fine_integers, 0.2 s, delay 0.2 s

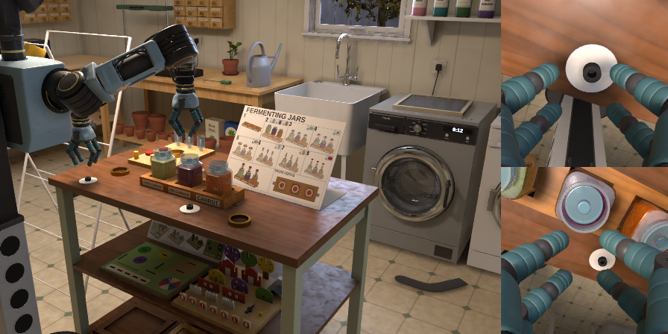R 474 -252 227, 1 0 -100, 39 -92 0, 23, tips 19 -19 131, 19 19 131, -19 19 131, -19 -19 131. L 360 140 81, -1 0 -100, 34 -94 -1, 38, tips 18 27 131, 19 -27 131, -19 -27 131, -19 27 131. Base. Camera -766 -1294 678, 79 50 -34, 54 -84 1
47395,-25248,22682,-30762,-6212,-92,2261,1861,-1933,13099,1857,1947,13120,-1857,1857,13057,-1857,-1854,13075,36036,13976,8124,-30887,-5426,69,3799,1850,2704,13108,1857,-2714,13106,-1857,-2739,13077,-1857,2690,13095,0,0,0

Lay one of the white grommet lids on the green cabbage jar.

47453,-25248,23032,-30786,-6201,32,2214,1861,-1986,13088,1857,1938,13084,-1857,1876,13052,-1857,-1868,13070,35995,13042,7171,-30953,-5438,6,3776,1849,2710,13105,1857,-2723,13099,-1857,-2747,13071,-1857,2700,13089,2,12,-2
